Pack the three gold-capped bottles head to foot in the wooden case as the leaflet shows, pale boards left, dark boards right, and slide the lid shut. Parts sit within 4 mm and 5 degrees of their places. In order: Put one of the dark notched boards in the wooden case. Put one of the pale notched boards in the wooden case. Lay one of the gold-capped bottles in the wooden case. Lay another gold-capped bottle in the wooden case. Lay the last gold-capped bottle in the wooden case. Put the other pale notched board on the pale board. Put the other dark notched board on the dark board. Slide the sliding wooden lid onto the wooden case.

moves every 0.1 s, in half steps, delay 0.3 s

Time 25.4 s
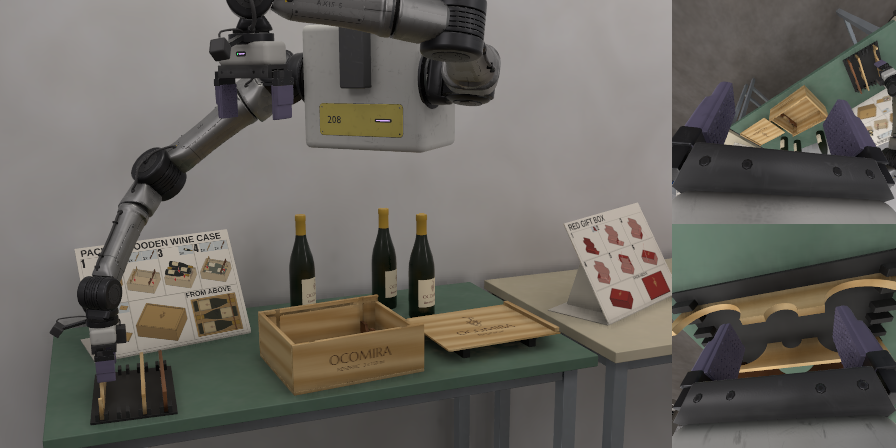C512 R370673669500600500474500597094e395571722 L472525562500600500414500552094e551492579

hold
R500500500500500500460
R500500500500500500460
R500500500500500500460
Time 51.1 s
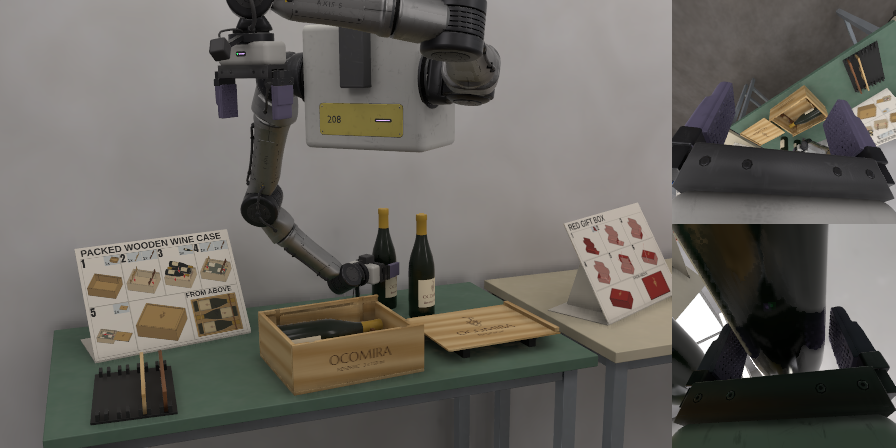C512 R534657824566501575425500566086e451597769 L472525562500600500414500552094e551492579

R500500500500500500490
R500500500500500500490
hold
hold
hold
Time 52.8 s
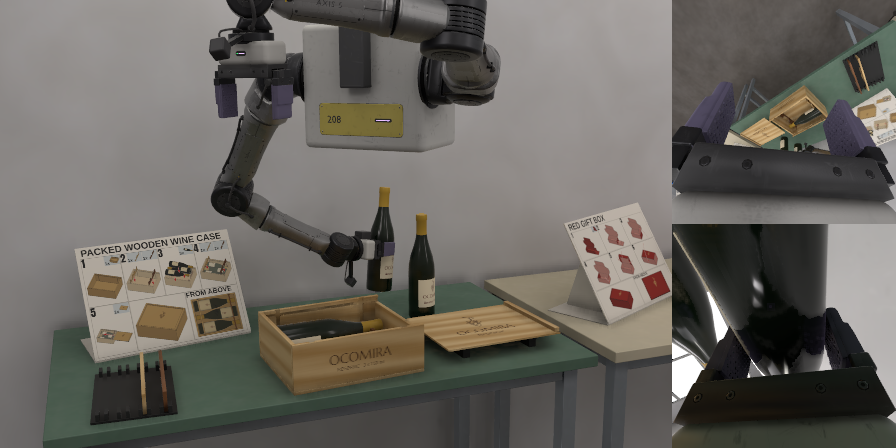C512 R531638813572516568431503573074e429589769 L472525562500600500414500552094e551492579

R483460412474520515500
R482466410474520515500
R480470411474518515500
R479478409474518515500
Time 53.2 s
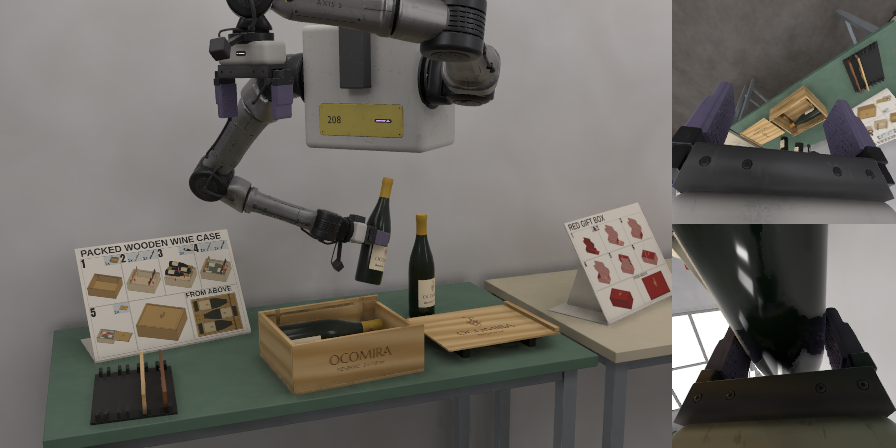C512 R527629794577537552441510580074e417578772 L472525562500600500414500552094e551492579

R479482409472520515500
R478486410472520515500
R478490410472520515500
R479496407472520515500
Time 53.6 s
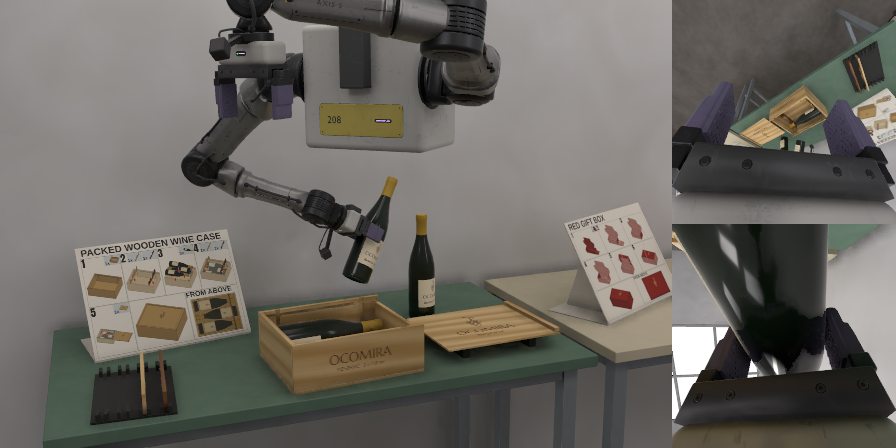C512 R523624776577555533450520584074e413570778 L472525562500600500414500552094e551493579

R479500407470518516500
R477504408470518516500e510504503
R474508407470520516500e512510497
R474514407470520516500e517514500
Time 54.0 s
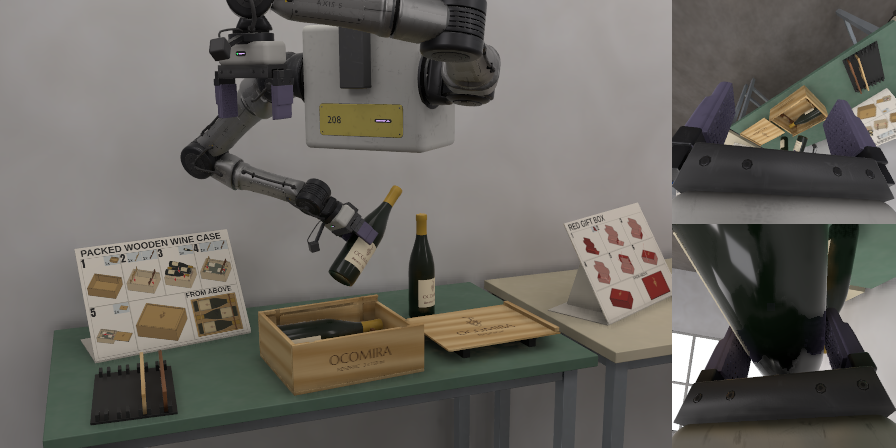C512 R519622759573567512458530586074e413566782 L472525562500600500414500552094e551493579

R474518407471520518500
R475522409471518518500
R474528407471518518500
R474534407471520518500
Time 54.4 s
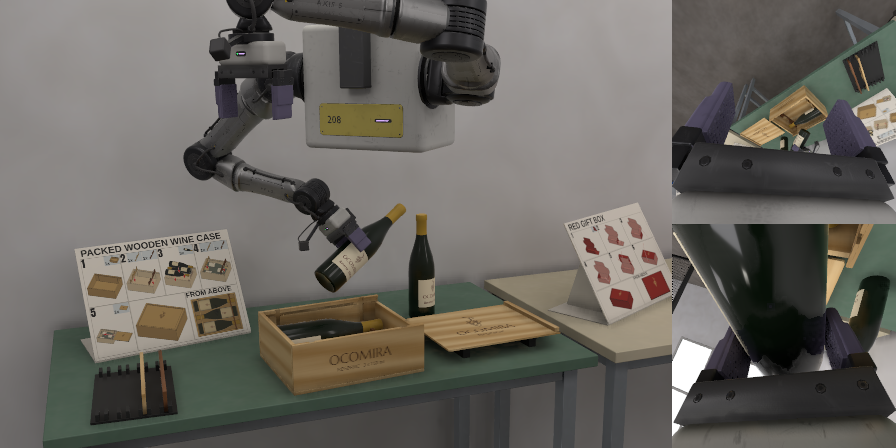C512 R514624740565575488466543584074e415568782 L472525562500600500414500552094e551493579

R474536407471520518500
R472540408469518519500e545538493
R473542410471518518500e548540490
R474542418472518515500e553536492
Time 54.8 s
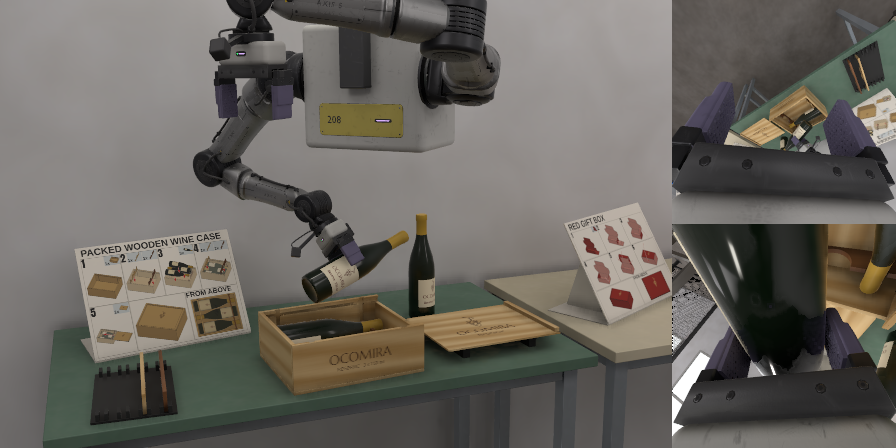C512 R509631719550578462471556578074e421574782 L472525562500600500414500552094e551492579

R480536433477514513500
R484526453483510511500
R488514468488506509500
R494506485493504505500
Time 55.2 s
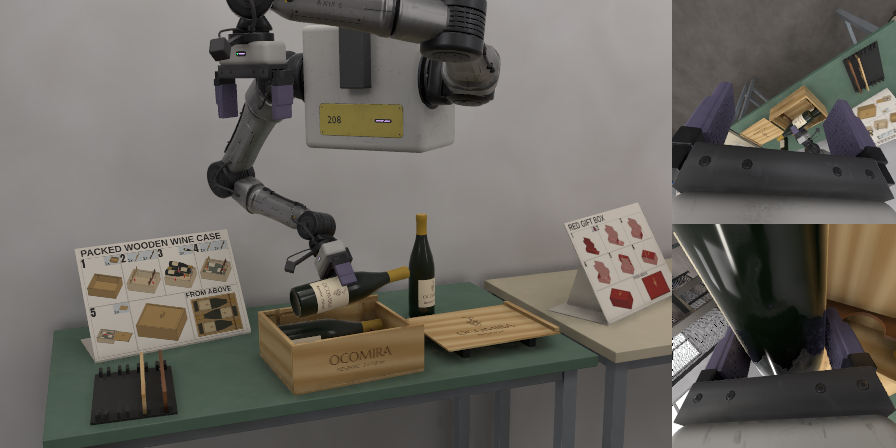C512 R504641701535573442474567569074e430582781 L472525562500600500414500552094e551492579

R498498494
hold
hold
hold
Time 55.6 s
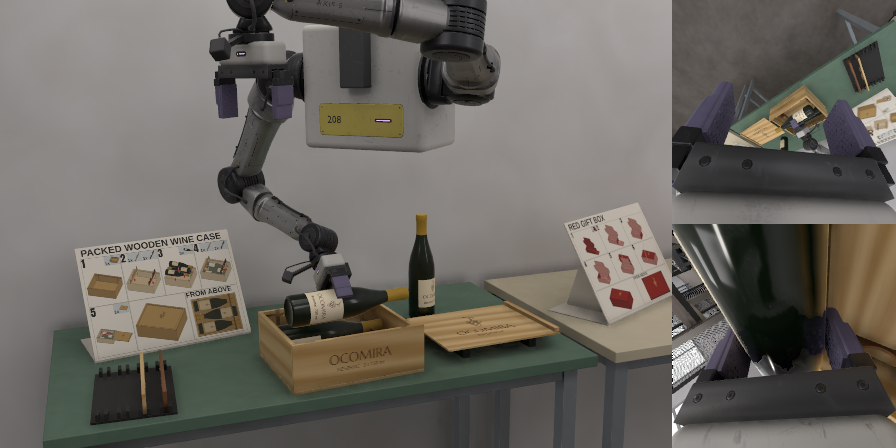C512 R502645694528570434474571565074e436585781 L472525562500600500414500552094e551492579

hold
R497494499
R497494499497500503500
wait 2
R500510500
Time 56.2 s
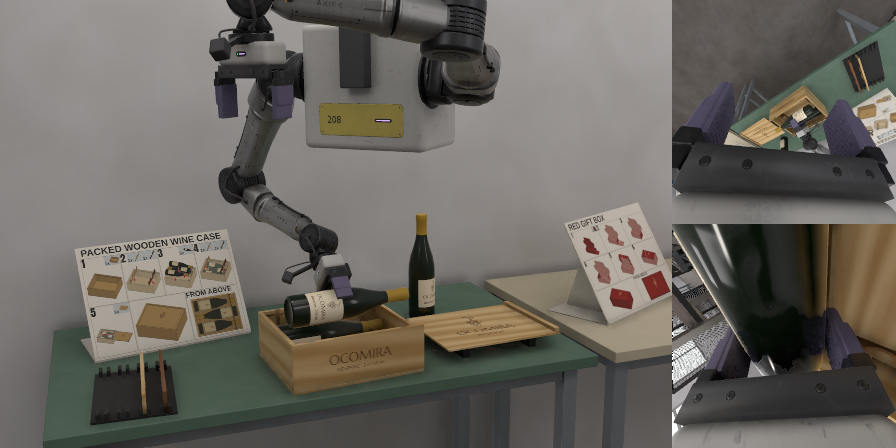C512 R502645694528570434474571565074e436585780 L472525562500600500414500552094e551492579

R501526497
R500548496
R500560496e525520488
R500566496496502501500e532522488
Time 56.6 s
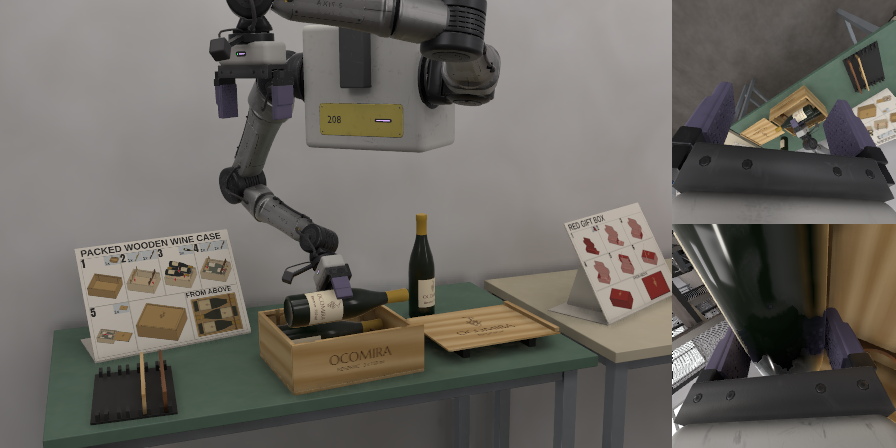C512 R502646694527570434473572564074e437585781 L472525562500600500414500552094e551492579

R500562496e534520489
R501556497e535516491
R499550498e533516491
R499540498e531514492
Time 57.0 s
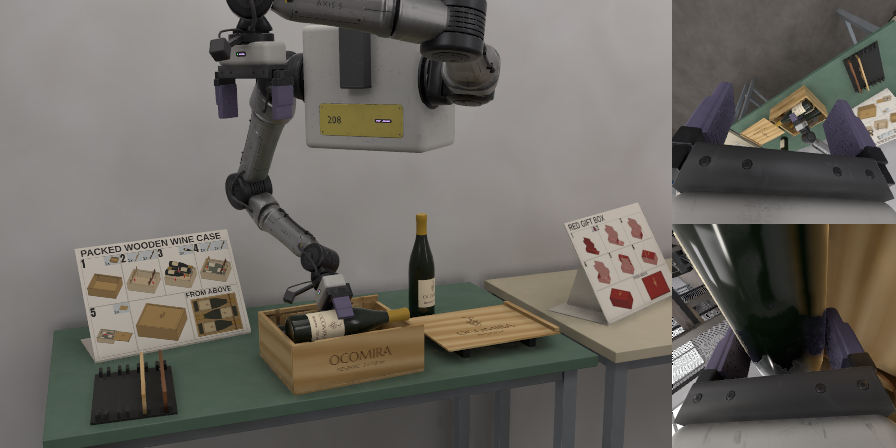C512 R502659692527569433473572564074e442590778 L472525562500600500414500552094e551493579

R502532499e528512493
R500524500e525508497
R498518501e521506498
R498510501e515504500
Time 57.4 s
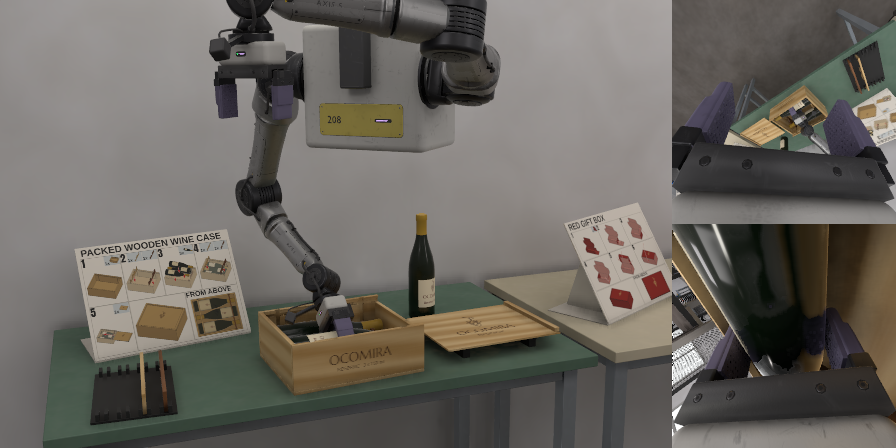C512 R503671691527569433474572564074e448593776 L472525562500600500414500552094e551493579

R498504501e511502500
R498500501e507502502
Re506502500
Re504502500
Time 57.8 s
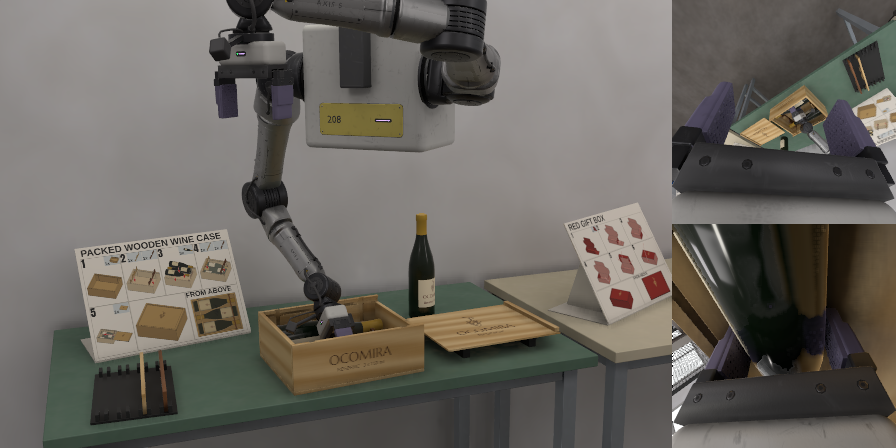C512 R503676691527569433474572564074e452595775 L472525562500600500414500552094e551492579

Re504502500
Re504502500
Re504502500
R499494503498500501500 L500500500
hold
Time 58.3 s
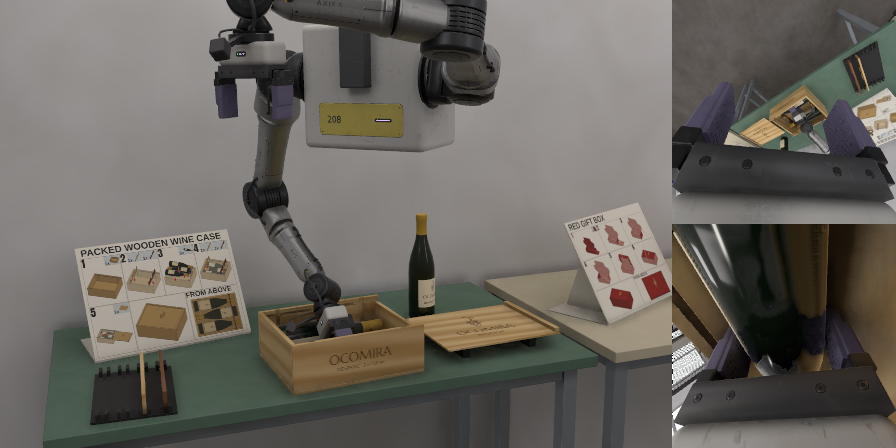C512 R503676691527569433474573564074e452595775 L472525562500600500414500552094e551492579

hold
R500496500
R499494503
hold
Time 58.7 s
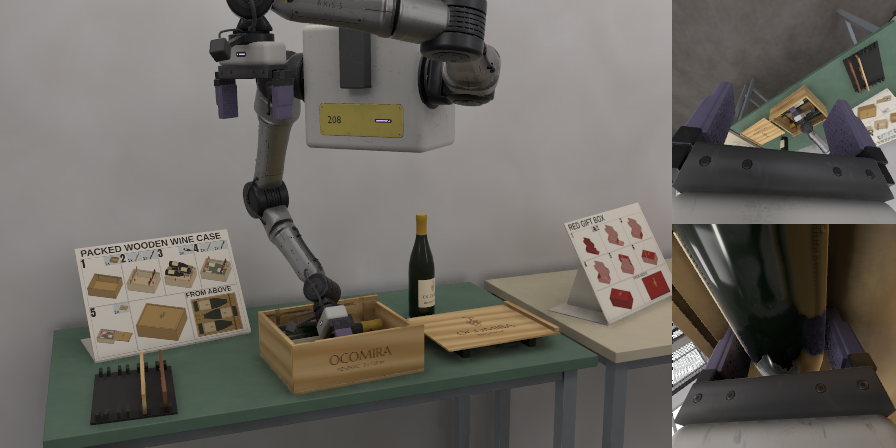C512 R503676691527569432474573564074e452594775 L472526562500600500414500552094e551493579

hold
hold
R499496503498500501510
R500500500500500500506
hold
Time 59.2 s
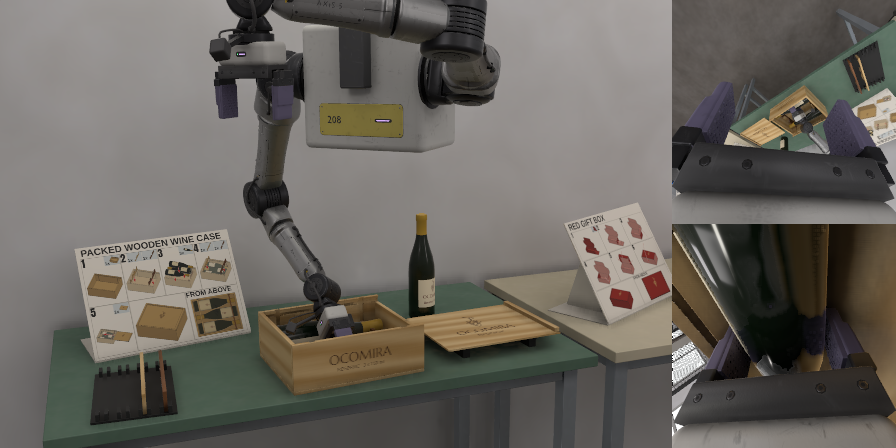C512 R503676691527569432474573564074e453594775 L472526562500600500414500552094e551493579

hold
hold
hold
hold
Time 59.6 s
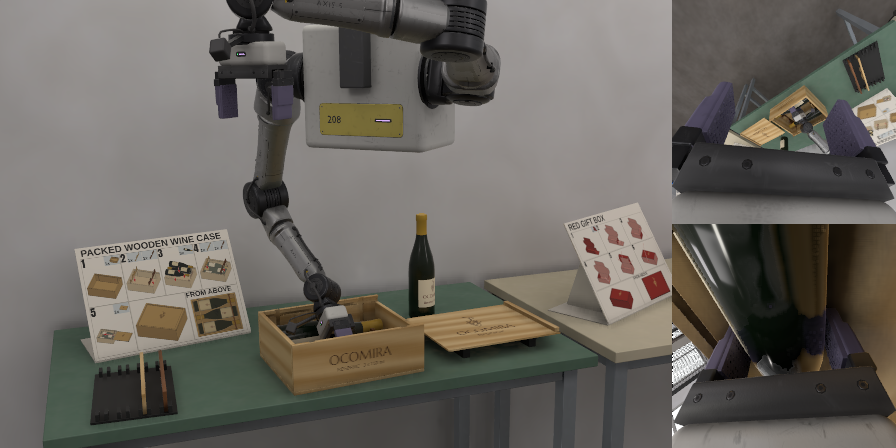C512 R503676691527569433474573564074e452595775 L472526562500600500414500552094e551493579

R499498503
R496496506503500501500
R492486514
R487472522
R488452530500498500500
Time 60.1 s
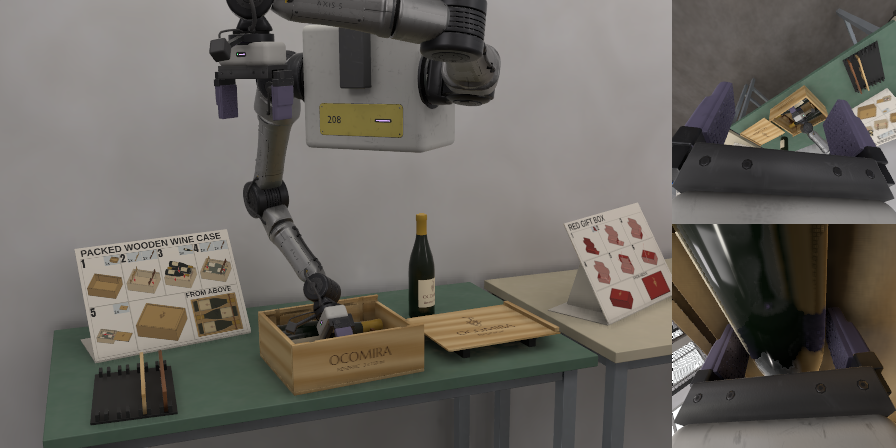C512 R503676692527569433474573564080e453594775 L472526562500600500414500552094e551493579

R487432533
R491416527502498499500e444460526
R494408524502498499514e441462519
R502412523506494500500e442466510
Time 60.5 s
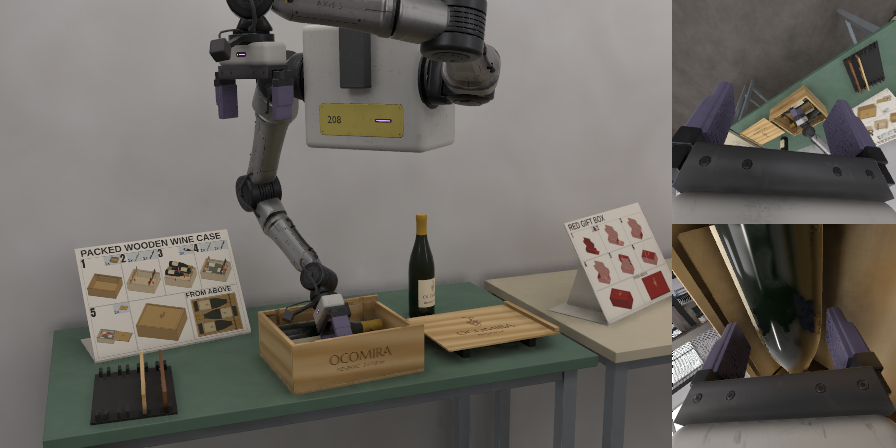C512 R500668696527570434473572564080e447591779 L472526562500600500414500552094e551493579

R514426529511490500500e448474499
R524448534516484498500
R532470539521480498500
R539484545525474499500
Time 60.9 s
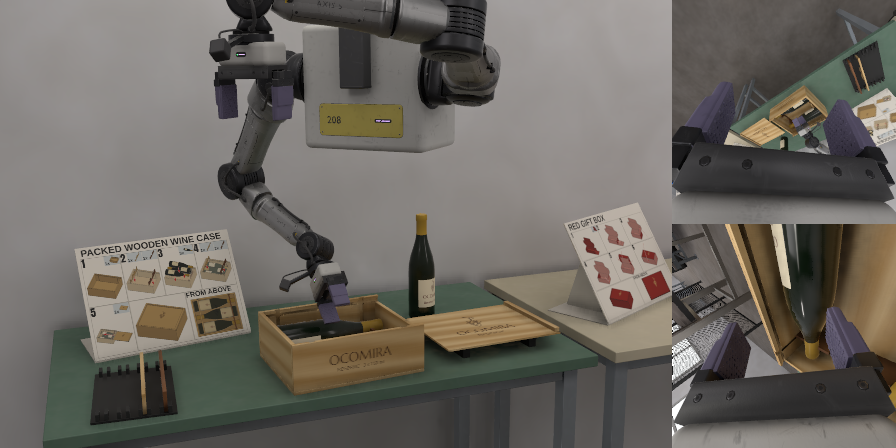C512 R500650702529572437471569566083e436583783 L472526562500600500414500552094e551493579

R542490548529472497500
R542494548529472497500
R543496550529472497500e490520463
R543498550529472497500
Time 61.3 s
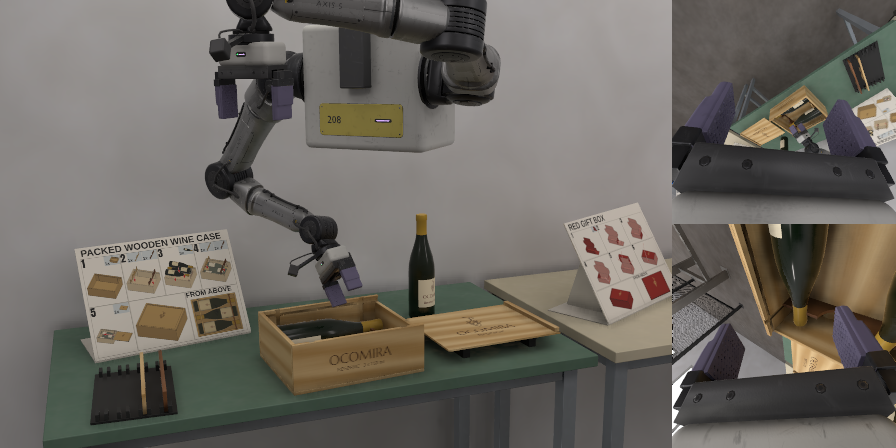C512 R507644711538580454461559571094e428581780 L472526562500600500414500552094e551493579

R539498549529472497500
R541500549529474497500
R541502550529474497500
R541502549529472497500
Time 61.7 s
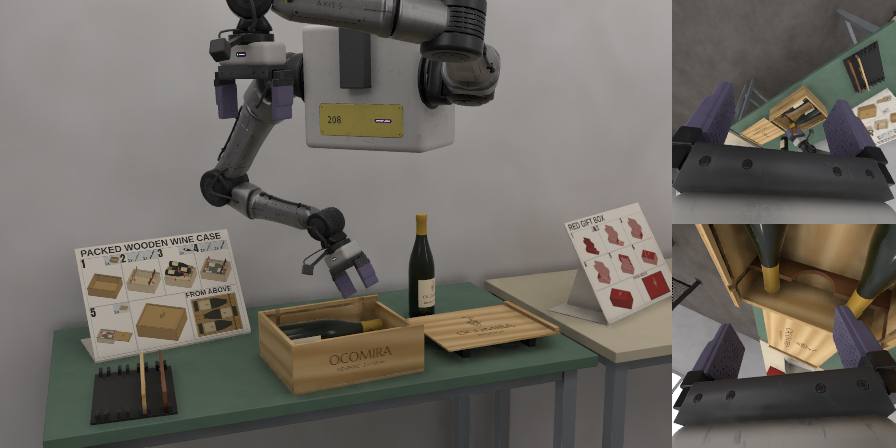C512 R514644720545586477450546573094e426585773 L472526562500600500414500552094e551493579

R539504549529472497500e520530462
R539506549529472497500
R539506549530472499500
R539508549532472498500
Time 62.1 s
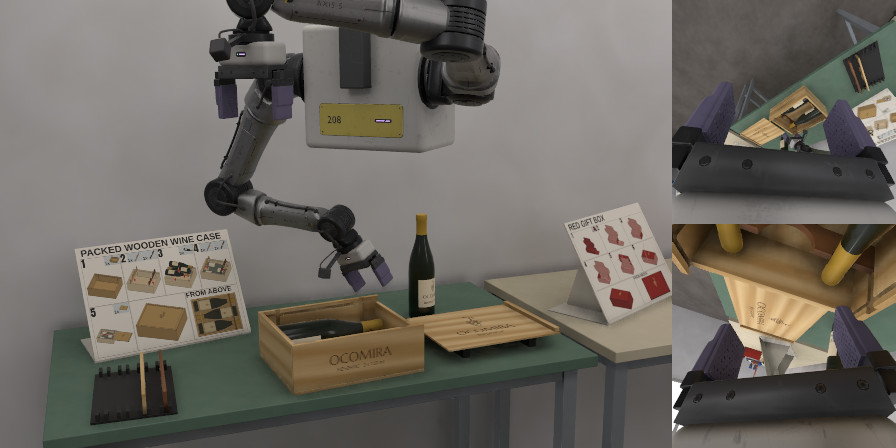C512 R522644730549587503437533570094e429590767 L472526562500600500414500552094e551493579

R538510547529474497500
R536512548529474497500
R537512550529474497500
R538512547529472497500
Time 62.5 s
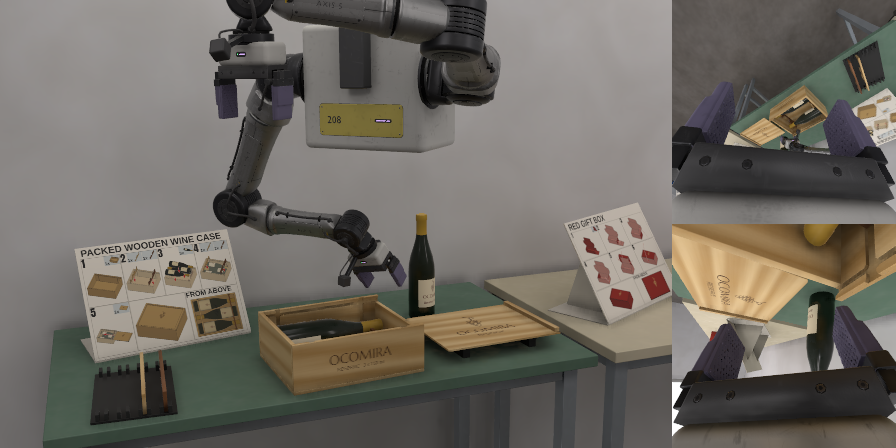C512 R531645741547583531424520562094e436596760 L472526562500600500414500552094e551493579

R536514548530472499500e551524467
R536516548530472499500
R535518546529474497500
R536520548529474497500
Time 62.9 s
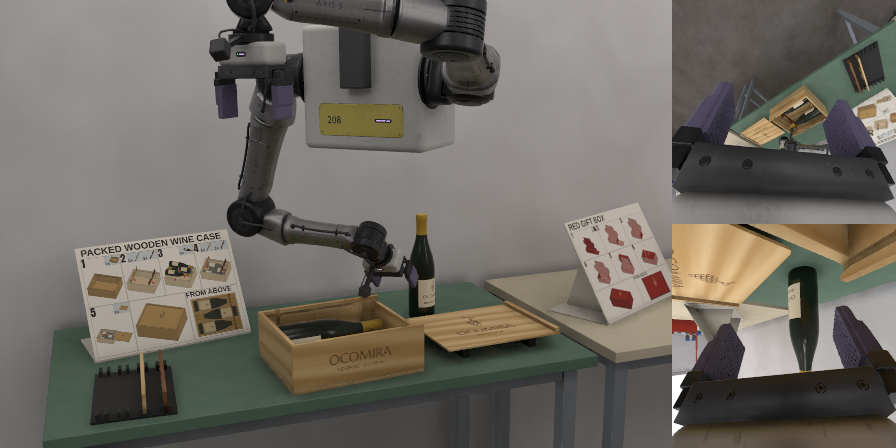C512 R539648752538571559412509547094e445601755 L472526562500600500414500552094e551493579

R534520547527474498500
R535522544527472498500
R535524546529472497500
R535526546529472497500
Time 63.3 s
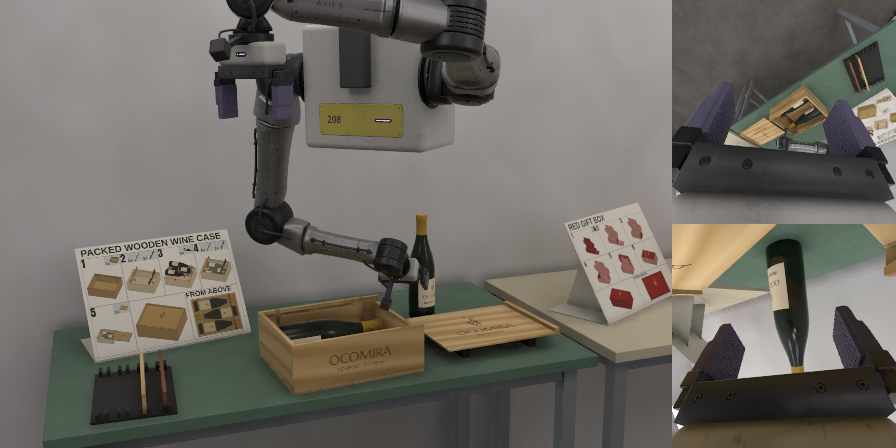C512 R546652762526557578405502530094e457605750 L472526562500600500414500552094e551493579

R533528545527474498500
R531526540525476499500
R528524534523478499500
R521518526517482500500
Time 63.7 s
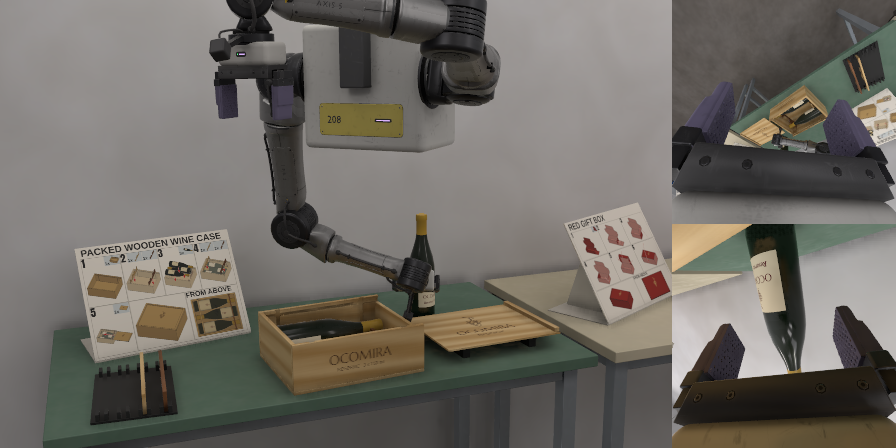C512 R553657772509539592401499511094e473607746 L472526562500600500414500552094e551493579

R514512518511488500500
R506508510506494500500
hold
hold
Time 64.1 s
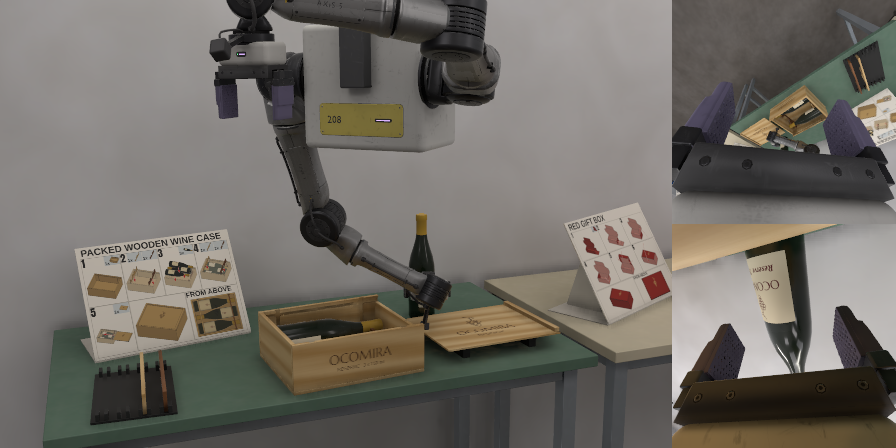C512 R559661778496524597400499496094e491606743 L472526562500600500414500552094e551493579

hold
hold
hold
hold
R498500501
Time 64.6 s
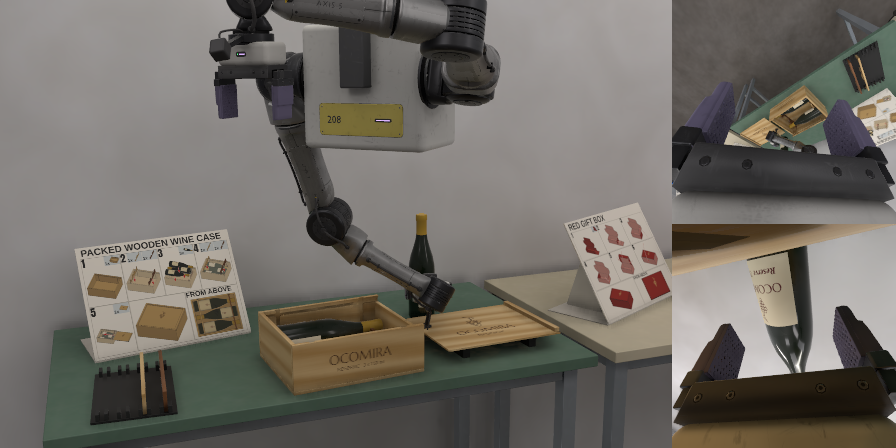C512 R559662779495522597400500495094e495605742 L472526562500600500414500552094e551493579

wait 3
R502502510
R501506523
R500508543
R499512556
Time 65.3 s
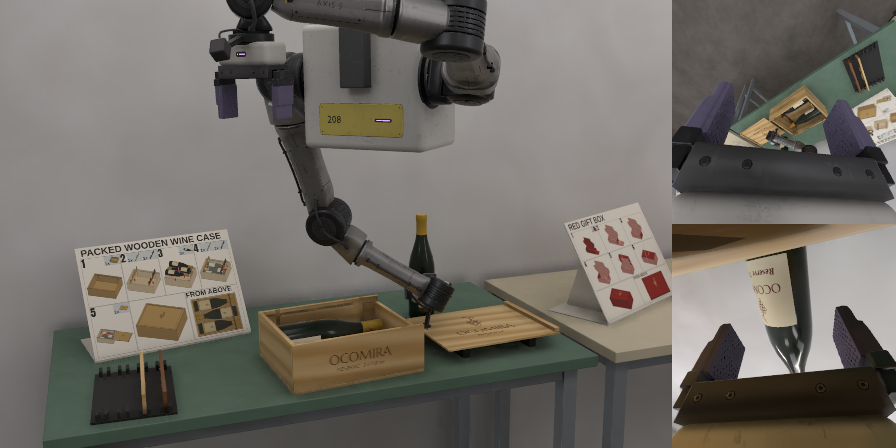C512 R559662779495523597400500495094e495605742 L472526562500600500414500552094e551493579

R497514563
R499514563499500498492
R497512553
R499510541
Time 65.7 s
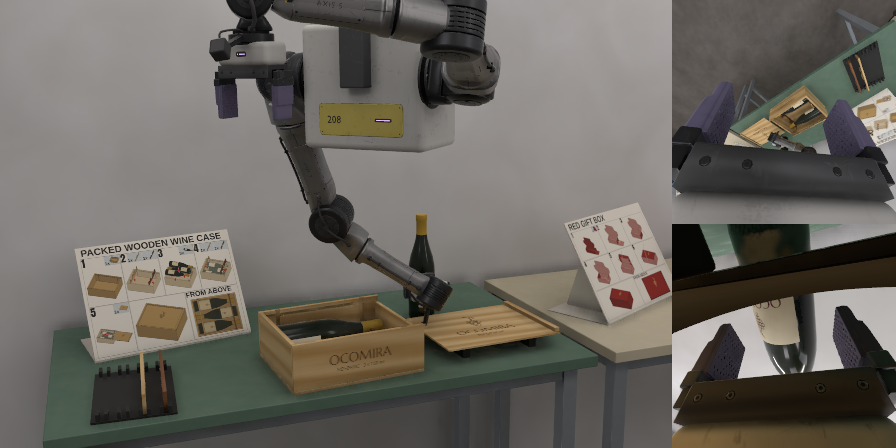C512 R559664789495522597400500495094e497604745 L472526562500600500414500552094e551493579

R499508526
R501504514
hold
R498500501
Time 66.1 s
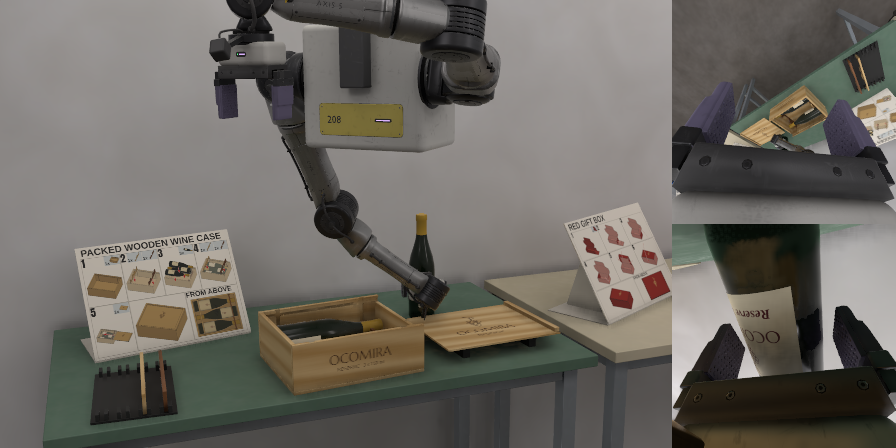C512 R558667799495523597400500495090e500602750 L472526562500600500414500552094e551493579

R500500500500500500460
R500500500500500500460
R500500500500500500460
R500500500500502500490
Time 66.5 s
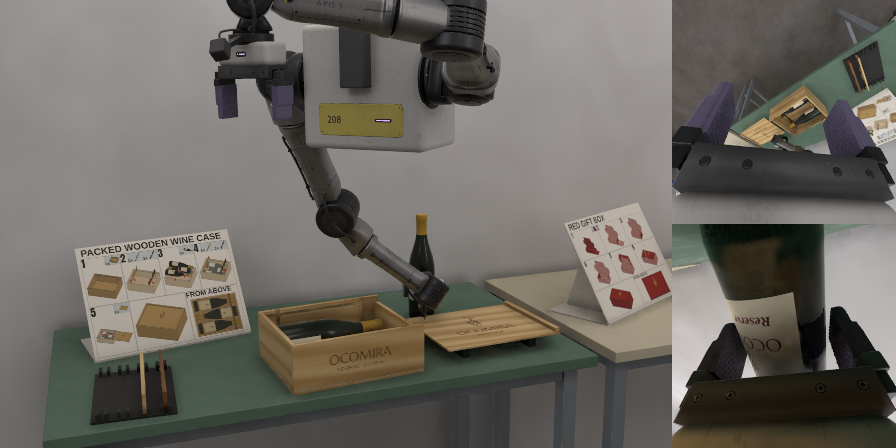C512 R558667800495523597400500495082e501601751 L472526562500600500414500552094e551493579

R500500500500502500490
R500500500500500500490
hold
hold
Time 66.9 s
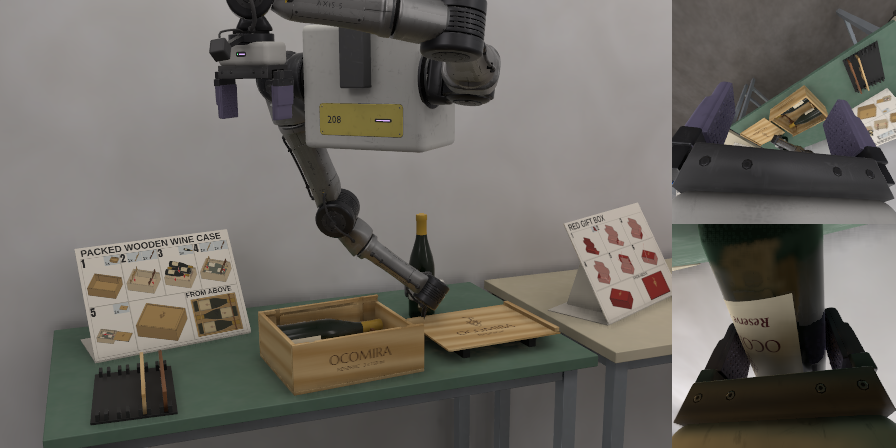C512 R558667800495523597400500495074e501601751 L472526562500600500414500552094e551493579

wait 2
R500488500e485506500
R499474498
R498452494499496498500
R494440491497494493500
R488434479495488487500
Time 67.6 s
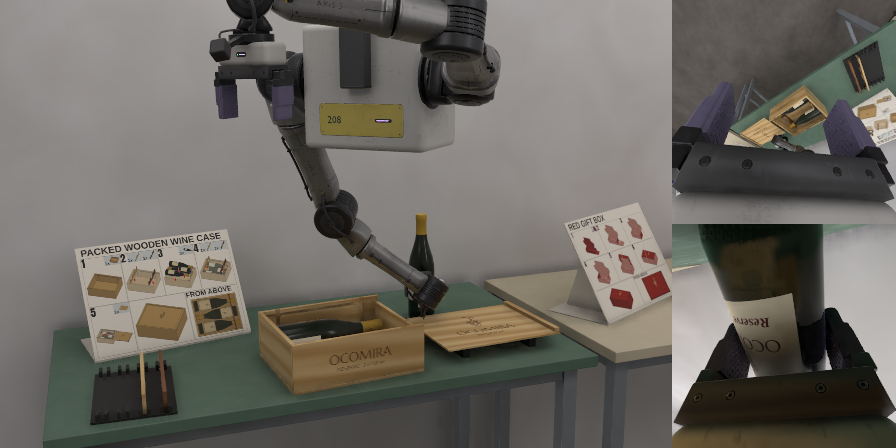C512 R558666800495524597400500495074e500602751 L472526562500600500414500552094e551493579

R479440469493484483500
R476452462489478478500
R474464456486476475500
R473470453486474475500e471512464
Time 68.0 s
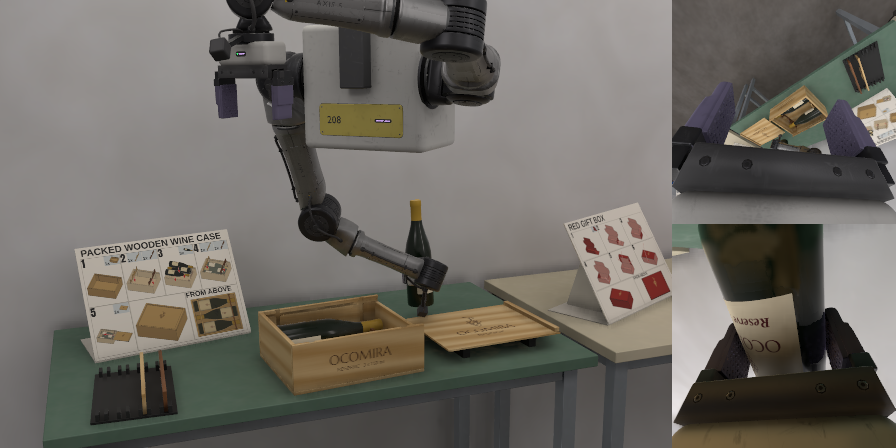C512 R556657797492527596401504490074e489604753 L472525562500600500414500552094e551493579

R471472453486474475500e473512459
R473474453486474475500
R473474453486474475500
R474476450486474475500
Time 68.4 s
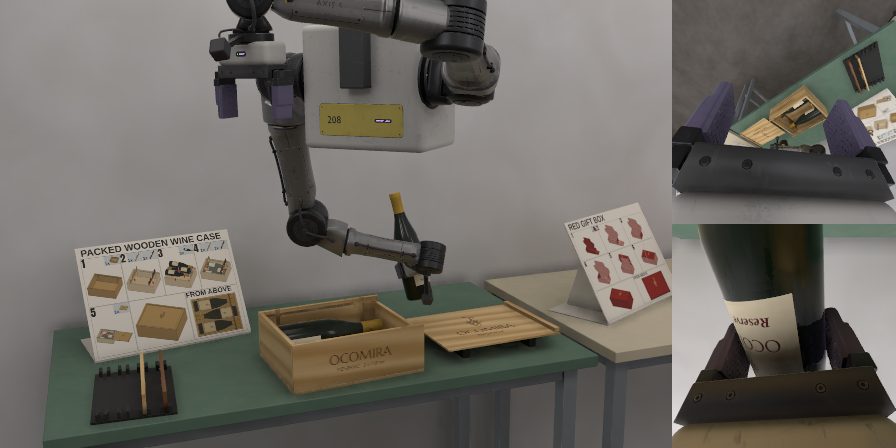C512 R550649787480541589407520470074e481606748 L472525562500600500414500552094e551493579

R474478450485474474500
R474482450486476475500
R474482450486476475500
R474484450484474476500
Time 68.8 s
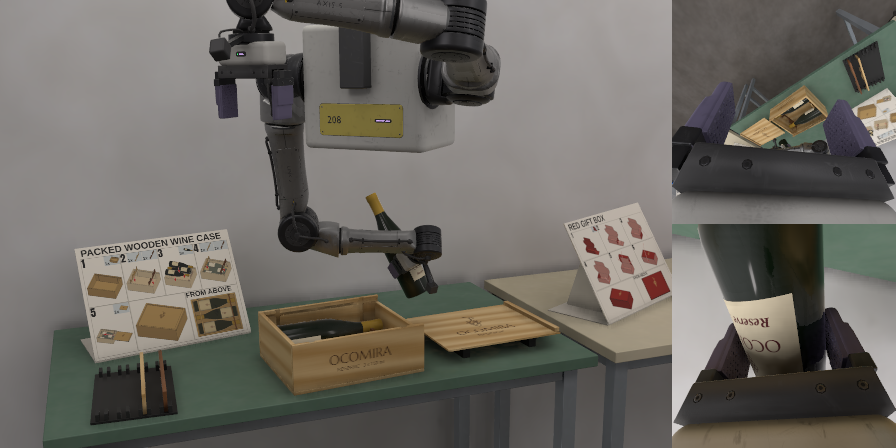C512 R544644777474555579419532451074e476608740 L472525562500600500414500552094e551493579

R474484450484474476500
R474486450485476478500
R474486450487476477500
R474490450484476476500e473494442
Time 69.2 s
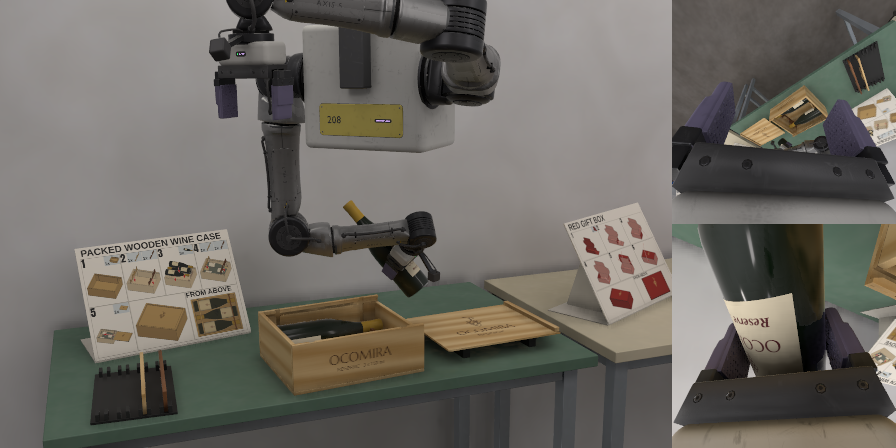C512 R539642767473569567437539433074e470609731 L472525562500600500414500552094e551493579

R474490450484474476500
R474492450485474478500
R476492449485476478500
R476494449484476476500
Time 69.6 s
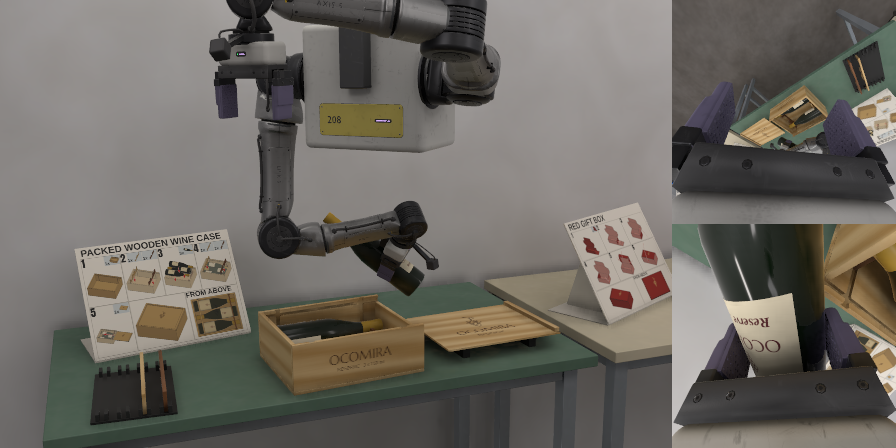C512 R534640758476580555455541421074e465609720 L472525562500600500414500552094e551493579

R476496449484476476500
R476498449485476478500
R477498451485476478500
R475498452484476476500
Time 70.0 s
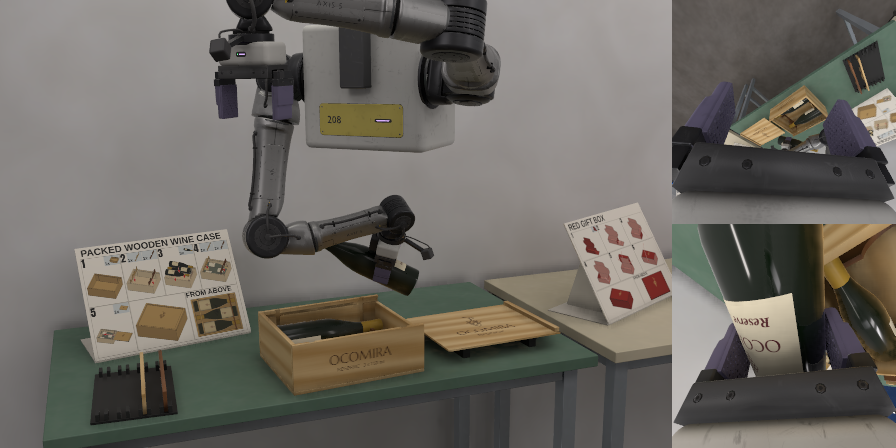C512 R528640746484591539481536409074e458606708 L472526562500600500414500552094e551493579

R474500450482476477500e448480482
R474502450483476479500e439486509
R477504451485476478500e436486523
R477506451484476476500e433484526
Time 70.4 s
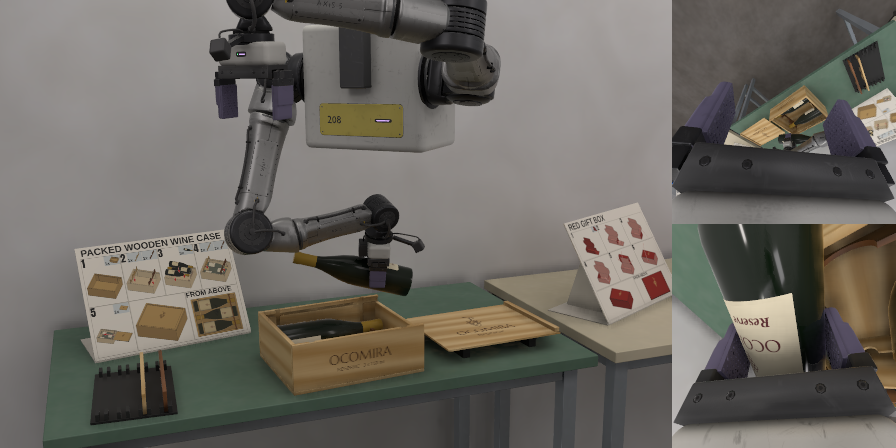C512 R523641736496596527504527404074e449601698 L472526562500600500414500552094e551493579

R477506451482476477500e434482530
R477506458484480481500e443482529
R482504464487484484500e453482527
R487502473490488487500e466486522
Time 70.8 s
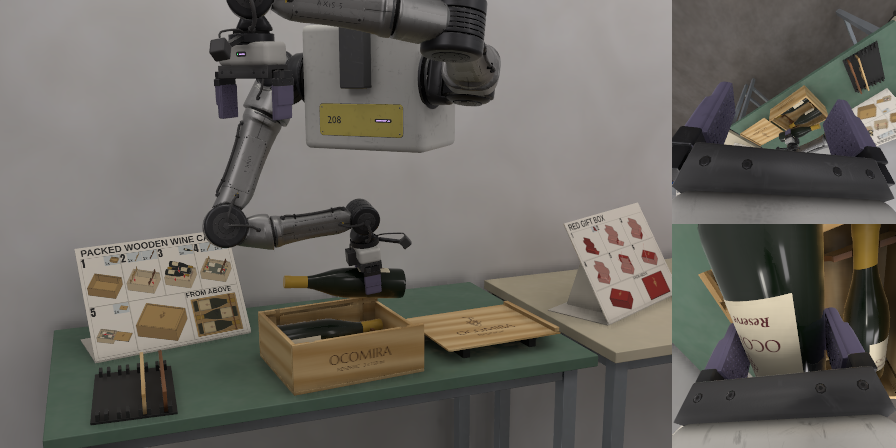C512 R519643727508598517523515404074e436598701 L472526562500600500414500552094e551493579

R491500482493492492500e479492517
R494496491
R497494497
hold
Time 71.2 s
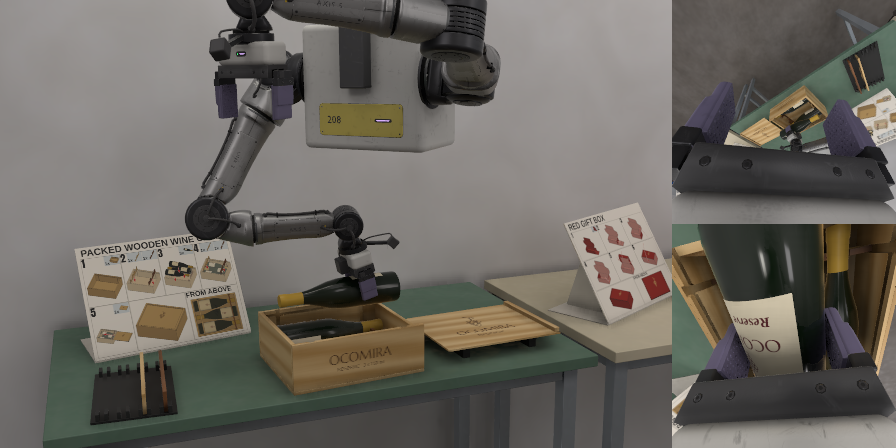C512 R515646719521597510538501407074e425594706 L472525562500600500414500552094e551493579

hold
R500508500499500503500e502506521
R500526500e504510537
R499548503e507512534
R499562503e509510518
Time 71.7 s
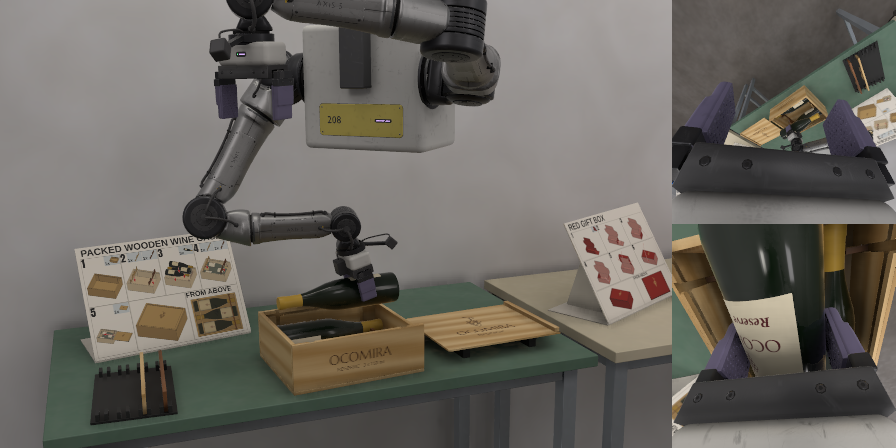C512 R515646719521597509538500408074e424594707 L472526562500600500414500552094e551493579

R500564500e514510508
R500560500499500503500e517508504
R498554501e517508504
R498548501
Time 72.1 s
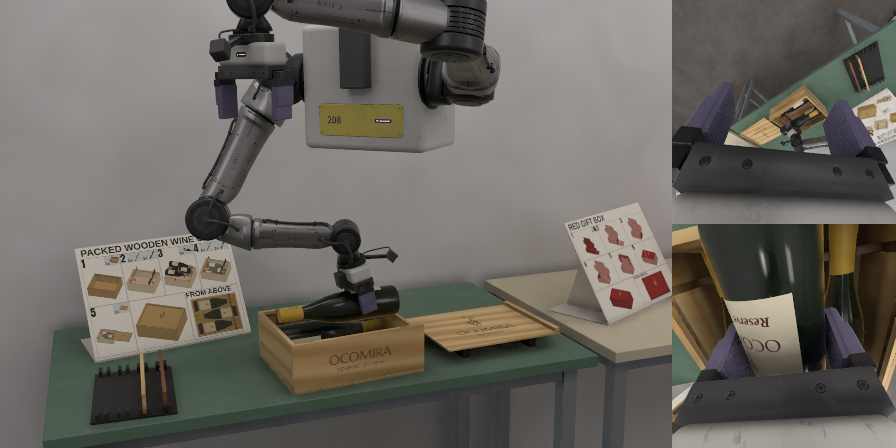C512 R515656719521597509538500408074e425596713 L472526562500600500414500552094e551493579

R497538499e512510519
R499530498e510510531
R498522501
R498516501
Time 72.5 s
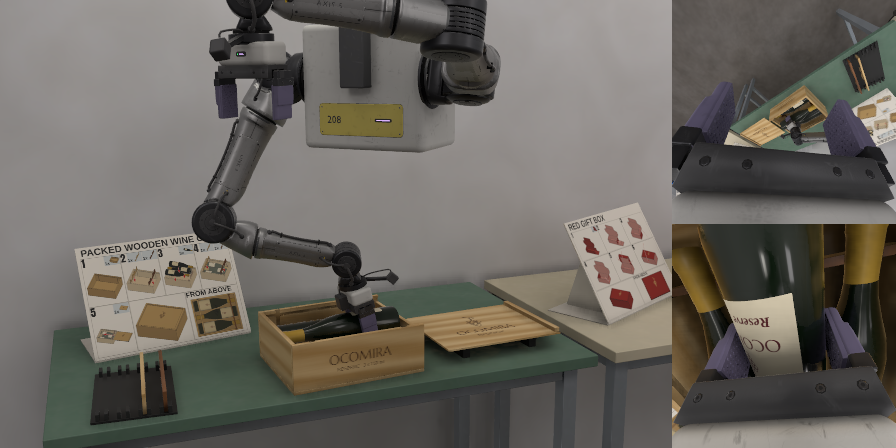C512 R515668719521597509538500408074e428598714 L472525562500600500414500552094e551493579

R497510499
R497504499
R498498501
hold
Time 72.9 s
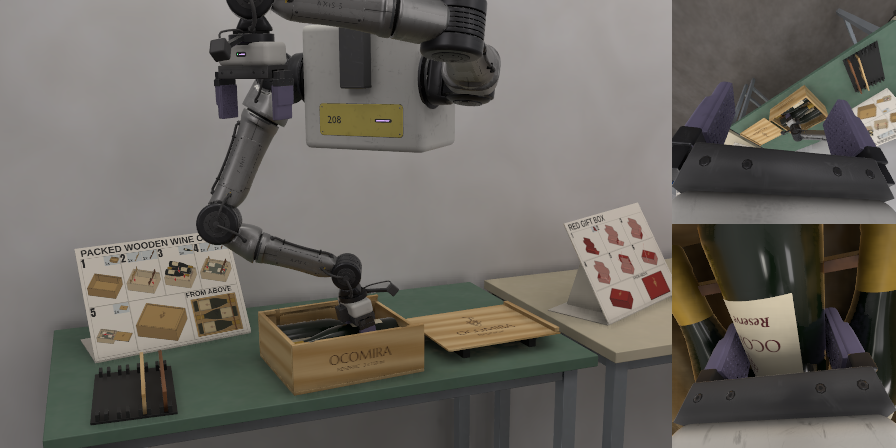C512 R515675719521597509538500408074e430599718 L472526562500600500414500552094e551493579

hold
R500492500
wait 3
R500500500500500500510
R500500500500500500506
hold
hold
